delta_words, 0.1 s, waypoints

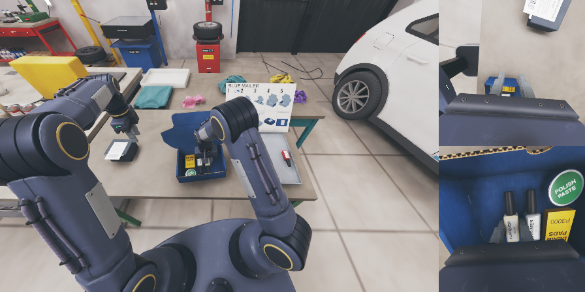R -65 689 442, 1 100 0, -99 1 -13, 31. L -355 457 424, 0 100 0, -15 0 99, 32. Base. Camera 1588, 0 78 63, 100 0 0

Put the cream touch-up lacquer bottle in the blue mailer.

R right 1 up 1 away 1 ccw 1 open 1 L right 0 tipaway 0 B501500500
